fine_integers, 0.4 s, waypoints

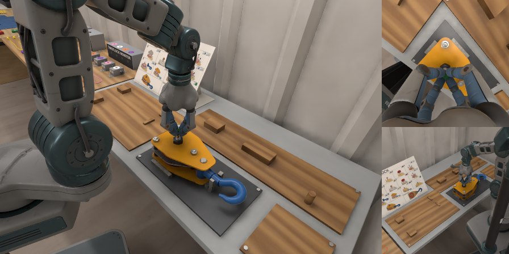R 474 29 125, 0 1 -100, 31 -95 -1, 10, tips 0 -14 156, 15 0 157, 0 15 157, -13 0 157. Base. Camera 252 -461 540, 38 70 -60, 90 -44 5
47389,2861,12515,-30967,-4908,30,999,0,-1411,15640,1537,0,15691,0,1488,15677,-1349,0,15693,0,0,0

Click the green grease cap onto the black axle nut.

47331,3020,11821,-30978,-4905,29,0,0,589,14340,-1723,0,13388,0,-1712,13477,1851,0,13393,6,-1,-4
